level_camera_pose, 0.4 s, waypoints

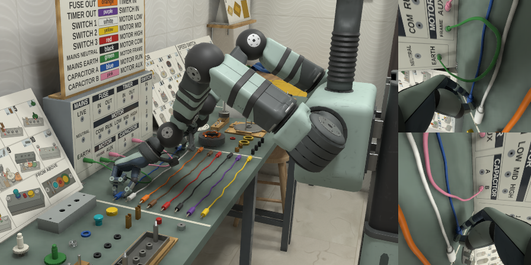R -49 554 1486, 21 80 55, -93 -1 37, 3, tips 12 28 105, 13 52 107, 5 36 62, -8 34 55. L -191 554 1131, -23 81 -54, 93 1 -38, 4, tips 12 -28 105, 13 -53 106, 5 -36 62, -8 -34 55. Base. Camera 566, 1 32 95, 100 -3 0
R488638622521580555407499537003t500500500i500500500m500500500r500500500 L452639533477581446593501462004t500500500i500500500m500500500r500500500 B500500500

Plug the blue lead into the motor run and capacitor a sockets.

R488639622522580555407500537000t501510497i503486495m500500498r500500498 L452639533477581446593501462001t501495499i501510498
